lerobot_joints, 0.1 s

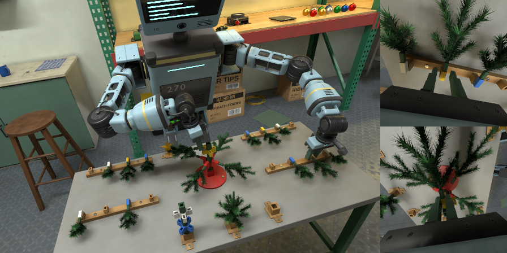R joints 98 26 -78 111 79 -88 172, 429 -29 194, 0 21 -98, -100 0 0, 11. L joints 102 53 -102 65 96 -81 12, 505 470 59, -25 0 -97, 1 -100 0, 30. Torso joints 425. Base. Camera 1113 -186 769, -82 15 -56, 24 97 -9
{"right_j1.pos": 97.9, "right_j2.pos": 25.6, "right_j3.pos": -78.0, "right_j4.pos": 110.6, "right_j5.pos": 78.8, "right_j6.pos": -87.6, "right_j7.pos": 172.4, "right_grip.pos": 10, "left_j1.pos": 101.6, "left_j2.pos": 52.8, "left_j3.pos": -101.8, "left_j4.pos": 64.5, "left_j5.pos": 95.5, "left_j6.pos": -80.9, "left_j7.pos": 11.7, "left_grip.pos": 27, "t1.pos": 424.9, "forward.pos": 0.0, "left.pos": 0.0, "turn_left.pos": 0.0}

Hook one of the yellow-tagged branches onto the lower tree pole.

{"right_j1.pos": 97.5, "right_j2.pos": 25.6, "right_j3.pos": -78.3, "right_j4.pos": 110.5, "right_j5.pos": 78.2, "right_j6.pos": -87.3, "right_j7.pos": 172.3, "right_grip.pos": 0, "left_j1.pos": 101.1, "left_j2.pos": 52.4, "left_j3.pos": -101.8, "left_j4.pos": 64.0, "left_j5.pos": 95.5, "left_j6.pos": -80.5, "left_j7.pos": 11.5, "left_grip.pos": 27, "t1.pos": 424.9, "forward.pos": 0.0, "left.pos": 0.0, "turn_left.pos": 0.0}
